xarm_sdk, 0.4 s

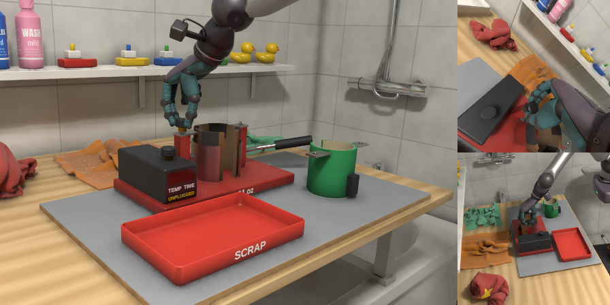R 609 377 159, -1 -1 -100, 97 22 -1, 21, tips 17 29 124, 23 64 125, 6 66 124, -10 40 60, -21 40 54. Camera -112 792 324, 78 -57 -26, -59 -81 4
arm.set_servo_cartesian([608.8, 376.7, 159.2, -179.3, 0.4, 102.9])
arm.set_gripper_position(189)
arm.move_thumb(16.8, 28.9, 124.0)
arm.move_index(23.3, 64.4, 124.6)
arm.move_middle(5.6, 66.1, 124.3)
arm.move_ring(-9.7, 40.0, 60.0)
arm.move_little(-21.1, 39.5, 54.3)

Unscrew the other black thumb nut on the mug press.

arm.set_servo_cartesian([609.9, 375.7, 160.1, -179.7, 0.0, 152.1])
arm.set_gripper_position(58)
arm.move_thumb(15.2, 43.7, 120.1)
arm.move_index(22.2, 56.3, 123.0)
arm.move_middle(5.7, 57.8, 122.6)
arm.move_ring(-9.6, 40.5, 57.5)
arm.move_little(-21.3, 40.8, 51.3)
